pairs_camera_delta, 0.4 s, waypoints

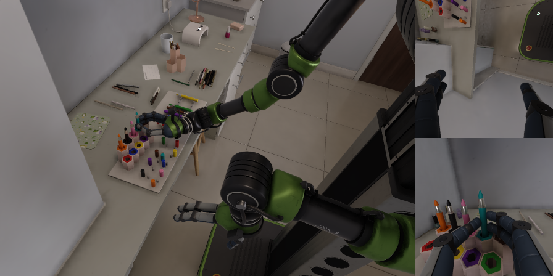R -238 -54 925, -99 -13 -2, 8 -74 67, 7, tips 0 -13 145, 12 11 147, -12 12 146. L -1 209 592, -54 44 72, 79 57 24, 126, tips 0 75 145, 12 -74 147, -12 -74 147. Base. Camera 785, 11 -66 -75

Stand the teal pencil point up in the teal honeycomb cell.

R: position x=-1 y=+3 z=+3 rotation rx=+0.0 ry=+0.1 rz=-0.1 grip=+8 thumb thumb_x=+0 thumb_y=-4 thumb_z=+0 index index_x=+0 index_y=+4 index_z=+0 middle middle_x=+0 middle_y=+4 middle_z=+0 | L: position x=+0 y=+0 z=+0 rotation rx=+0.0 ry=+0.1 rz=+0.0
